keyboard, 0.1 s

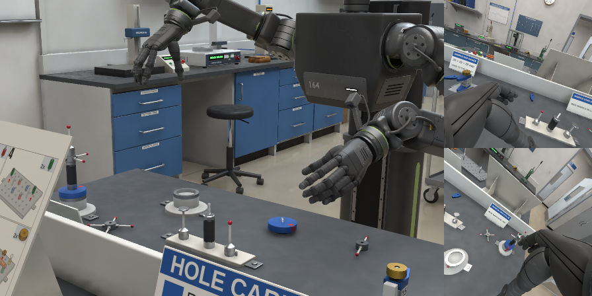R -128 149 1234, 0 100 0, -75 0 -66, 81, tips 13 -10 103, 18 89 104, 3 90 105, -11 90 102, -24 88 86. L 146 283 932, -84 53 13, 15 0 99, 81, tips 13 10 103, 18 -89 104, 3 -90 105, -11 -90 102, -24 -88 86. Base. Camera 416, 0 24 97, 100 -1 0

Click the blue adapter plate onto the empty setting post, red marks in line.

R> a1 f1 s2 L> a1 f1 s2 B 14 9 2.6
